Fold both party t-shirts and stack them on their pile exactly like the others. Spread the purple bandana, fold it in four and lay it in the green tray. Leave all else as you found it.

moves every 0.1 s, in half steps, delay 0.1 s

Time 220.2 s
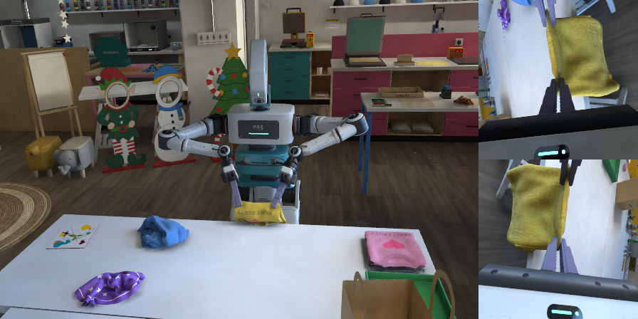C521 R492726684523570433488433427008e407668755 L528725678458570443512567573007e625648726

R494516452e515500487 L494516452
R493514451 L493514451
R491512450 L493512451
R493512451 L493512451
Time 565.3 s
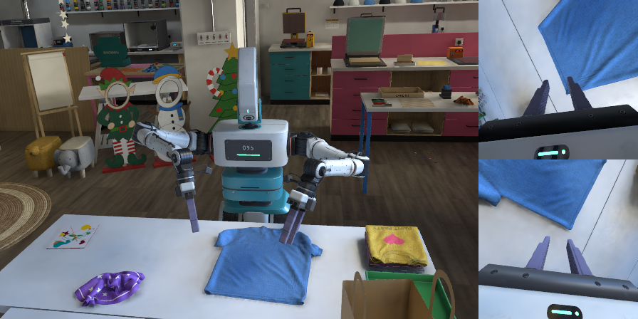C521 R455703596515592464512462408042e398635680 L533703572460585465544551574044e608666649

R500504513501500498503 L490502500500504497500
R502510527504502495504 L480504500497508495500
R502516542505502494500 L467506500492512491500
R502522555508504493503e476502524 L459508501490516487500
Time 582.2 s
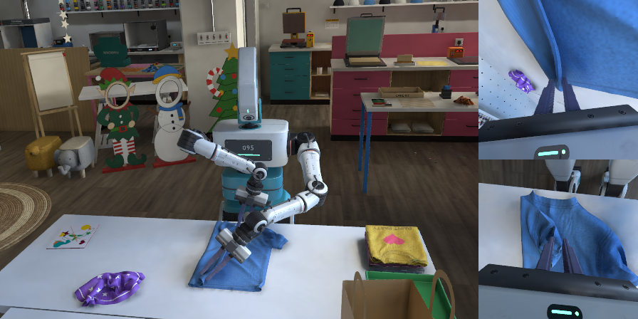C521 R494737660469595501594531485020e448639659 L461739579429567478570560460019e568690641

R521496496500500500505 L526486500500500500503
R520492498 L536480500501498498500
R514490498500500497505 L544474499502496497506
R507486498499500494500 L544464502502494494500
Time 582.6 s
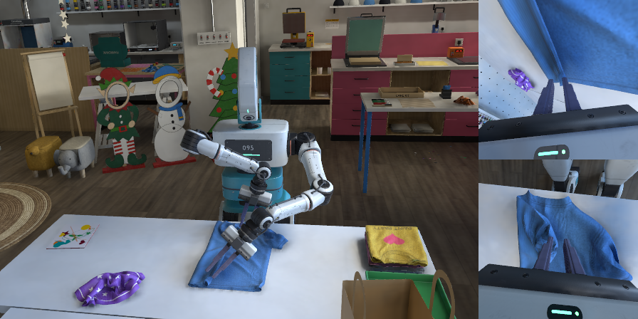C521 R498736660469595502594530485028e451639659 L468735579430568477571560462025e573689641

R501484498499500494500 L546460503505492491503
R499482502499500494500 L545458505505492491500e534460496
R499482502499500494504 L543458506505492491504
R498480499498500493500 L545458507505492491500
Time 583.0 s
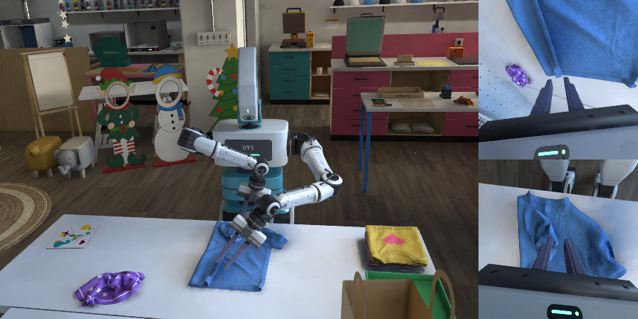C521 R498732660474596501595526485032e448637659 L478726580436573475576556467032e581683640

R497480500499500492503 L549462508505492491503
R497480500501500493500 L554468509506492489500
R496480502501500493503 L554474512507492488500
R495480503499500492500e474484510 L557480514507492488500
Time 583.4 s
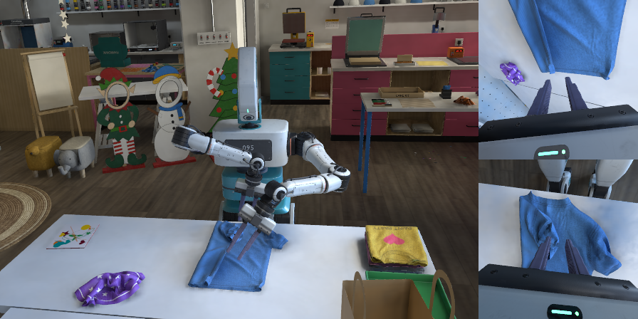C521 R498728660479598500597520485038e442635660 L489718581444578473582551475035e589676641

R492480504497500490500 L558482517508492486500
R491482505499500492500 L559484518507492485500
R491482505499500492505 L560486521507492485504
R488482506499498492500 L560488521505492487500e531472512
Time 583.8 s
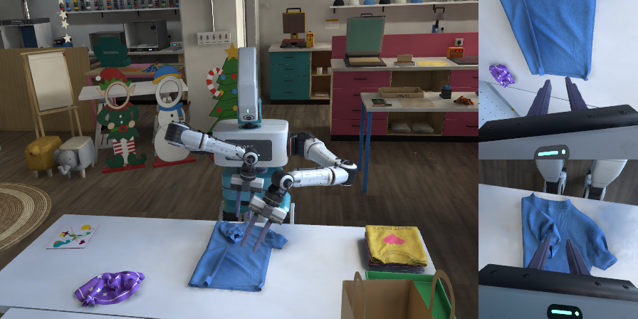C521 R496724661486599499598513484043e435632663 L502714585454585474589543483035e595671642

R485482506499500492500 L558488523507492488505
R484484508501500493500 L559488526507492488500
R485484509499500494505 L560492527507494488500
R485484509498500493500 L560494527505494487500
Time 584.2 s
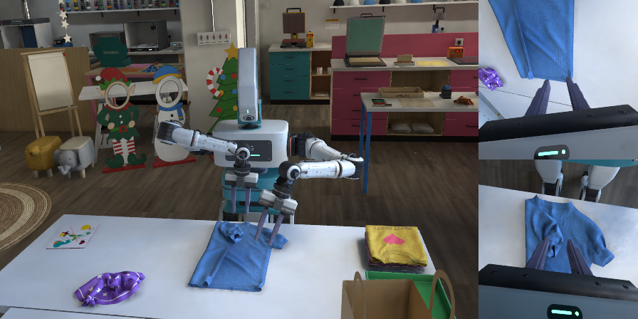C521 R493720662493600498599507485048e427631666 L516712591464590475593535490040e602666645

R484484508499500492500 L556494526505494487500
R484486508501500493500 L549498525507494488500
R487490507501500496500 L542500520505494491503
R491492505500500497500e484492510 L530500516503496492500
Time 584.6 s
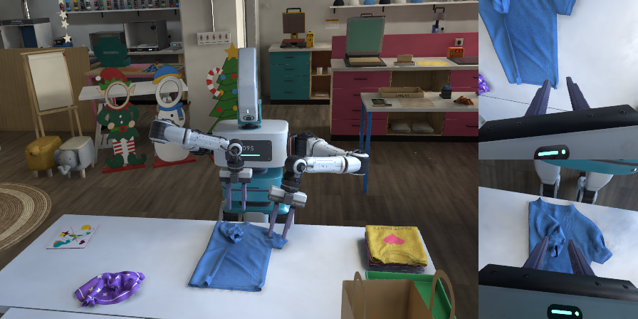C521 R489716664498600497599501485048e419631669 L528711596473594477596527496040e608663649

R493494502500500497503 L520500510
R497498500500500500500
hold
hold
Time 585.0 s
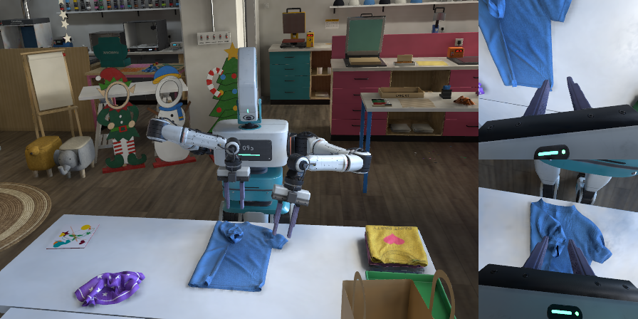C521 R488716665499600497599500485048e416630671 L531711598476594478597524497043e611663651

hold
hold
hold
R496502499 L488500496500500500497
R490502500501500498494 L472500491497502500500
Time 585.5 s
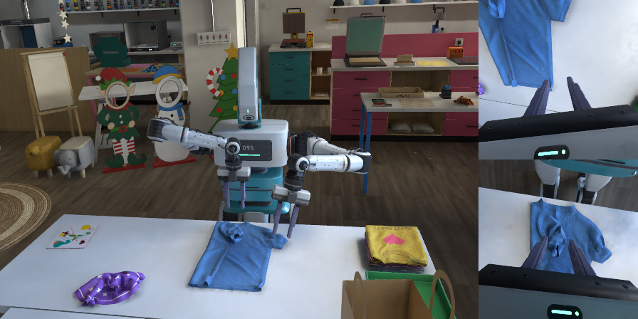C521 R488715665499600497599500485051e416629671 L531711598476595478597524497043e611663650

R484502498 L455502485496504499500
R481504498500500500489 L442504483494504501495
R478506498500500500500 L432506480493504502500
R478508498501500498494 L428508479493506502496
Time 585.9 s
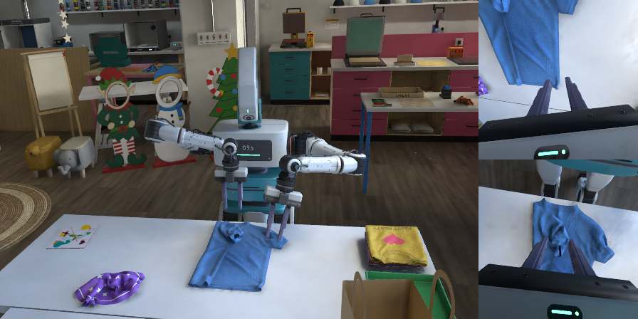C521 R485716664500600497599500485041e413631672 L522711595475594476597524494035e604663646

R477510497 L426510478494506501500e443496476
R477514497501498498495 L424512476493506502497
R477516497 L423512478493506502500
R480516497501500498495 L425518482492506501496
